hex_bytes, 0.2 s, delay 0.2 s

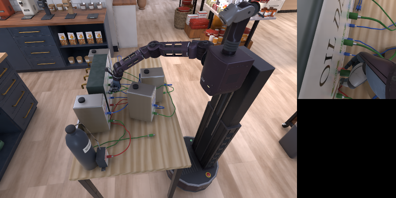R -277 794 848, -46 62 -63, 13 75 65, 16, tips 9 20 104, 13 60 105, 5 38 56, -8 35 49, -18 34 45. Base. Camera 1830, 0 71 70, 100 0 0

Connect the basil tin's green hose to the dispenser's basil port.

800800800800800800CD18008008008008008008007FA81D8017FF80D800800800800800800
